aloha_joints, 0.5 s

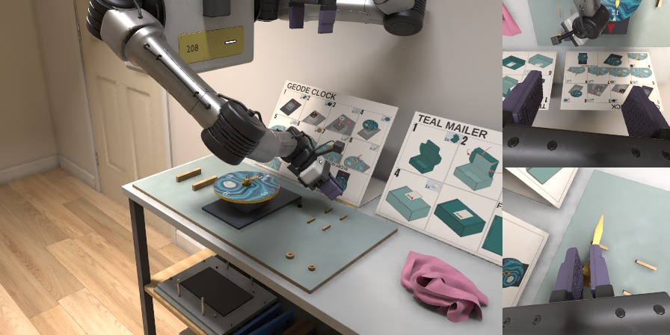R joints 59 -5 -119 93 6 -69 -81, 362 176 82, 61 37 -70, 52 -85 -1, 12. L joints 83 35 -49 144 -64 114 12, 275 145 503, 1 -5 -100, -98 18 -2, 94. Torso joints 583. Base. Camera 1006 -779 670, -64 64 -42, 70 71 1
[1.442, 0.603, -0.854, 2.510, -1.123, 1.982, 0.211, 1.00, 1.023, -0.089, -2.081, 1.618, 0.111, -1.212, -1.406, 0.13, 0.583, 0.000, 0.000, 0.000]

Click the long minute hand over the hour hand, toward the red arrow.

[1.442, 0.602, -0.854, 2.510, -1.123, 1.982, 0.212, 1.00, 1.193, 0.032, -2.155, 1.917, 0.099, -1.030, -1.557, 0.09, 0.583, 0.000, 0.000, 0.000]
